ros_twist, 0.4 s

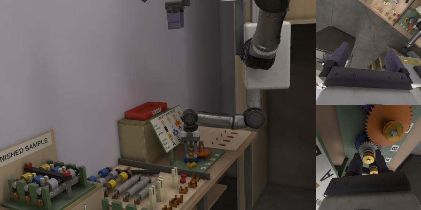R 358 -106 76, 0 1 -100, -100 1 0, 36. L 327 461 729, 0 0 -100, 0 -100 0, 94. Base. Camera 173 1678 756, 18 -95 -23, -98 -17 -7

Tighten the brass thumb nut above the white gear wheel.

right_twist: {linear: {x: 0.002, y: 0.000, z: 0.000}, angular: {x: 0.00, y: -0.02, z: 1.50}}
right_gripper: {position: 0.036}
left_twist: {linear: {x: 0.000, y: 0.000, z: 0.000}, angular: {x: 0.00, y: 0.00, z: 0.00}}
left_gripper: {position: 0.094}
cmd_vel: {linear: {x: 0.000, y: 0.000}, angular: {z: 0.000}}
